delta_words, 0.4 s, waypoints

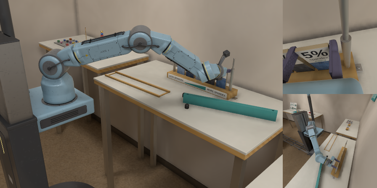R 424 481 1332, 72 21 66, 67 1 -74, 59. Base. Camera 616, 0 41 91, 100 0 0

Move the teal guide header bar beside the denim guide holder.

R left 18 up 23 near 17 tipnear 5 ccw 3 tipright 2 B500500500
